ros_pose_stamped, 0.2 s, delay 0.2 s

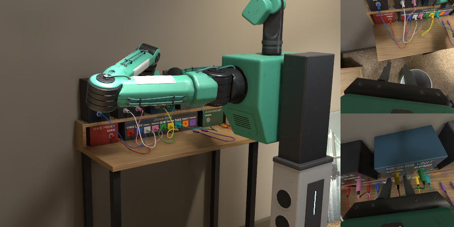R 760 30 165, 64 -1 -77, -1 -100 0, 32. L 432 326 287, 44 -15 -88, -35 -94 -1, 34. Base. Camera -1108 1249 632, 80 -55 -22, -56 -83 1
right_pose: {position: {x: 0.7604, y: 0.0298, z: 0.1655}, orientation: {x: 0.941, y: -0.003, z: 0.339, w: 0.003}}
right_gripper: {position: 0.0325}
left_pose: {position: {x: 0.4323, y: 0.3260, z: 0.2868}, orientation: {x: 0.955, y: -0.172, z: 0.237, w: 0.037}}
left_gripper: {position: 0.0345}
base: {forward: 0.0000, left: 0.0000, turn_left: 0.000}

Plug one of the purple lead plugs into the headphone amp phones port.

right_pose: {position: {x: 0.7413, y: 0.0280, z: 0.1881}, orientation: {x: 0.941, y: -0.003, z: 0.339, w: 0.003}}
left_pose: {position: {x: 0.4331, y: 0.3262, z: 0.2863}, orientation: {x: 0.956, y: -0.172, z: 0.237, w: 0.037}}
base: {forward: 0.0001, left: 0.0000, turn_left: 0.000}
